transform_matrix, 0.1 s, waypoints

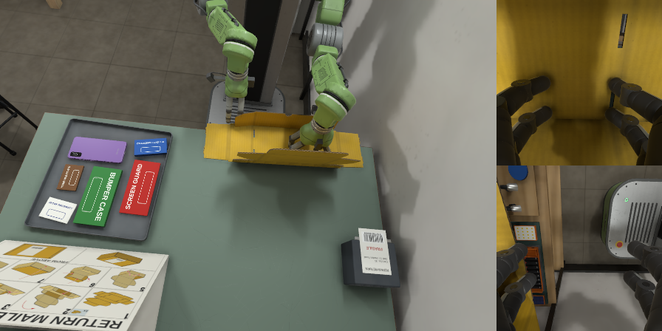R 395 -70 19, 0 0 -100, -100 -5 0, 103, tips 19 -61 147, 18 58 147, -18 58 147, -18 -58 147. L 550 173 18, 5 -1 -100, -3 100 -1, 59, tips 18 37 147, 18 -38 147, -18 -38 146, -18 38 146. Base. Camera 976 -60 808, -41 6 -91, -7 99 10
right matrix: 0.045 -0.999 -0.004 0.395 -0.999 -0.045 0.002 -0.070 -0.002 0.004 -1.000 0.019; gripper: 0.103; thumb: 0.019 -0.061 0.147; index: 0.018 0.058 0.147; middle: -0.018 0.058 0.147; ring: -0.018 -0.058 0.147
left matrix: -0.998 -0.033 0.051 0.550 -0.034 0.999 -0.008 0.173 -0.051 -0.009 -0.999 0.018; gripper: 0.059; thumb: 0.018 0.037 0.147; index: 0.018 -0.038 0.147; middle: -0.018 -0.038 0.146; ring: -0.018 0.038 0.146
base: 0.000 0.000 0.000

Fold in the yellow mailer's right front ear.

right matrix: 0.031 -0.999 0.015 0.411 -1.000 -0.031 0.002 -0.066 -0.002 -0.015 -1.000 0.022; gripper: 0.098; thumb: 0.019 -0.057 0.148; index: 0.018 0.054 0.147; middle: -0.018 0.054 0.147; ring: -0.018 -0.054 0.147
left matrix: -0.998 -0.023 0.060 0.548 -0.023 1.000 -0.001 0.173 -0.060 -0.002 -0.998 0.008; gripper: 0.077; thumb: 0.017 0.044 0.147; index: 0.018 -0.051 0.147; middle: -0.018 -0.039 0.147
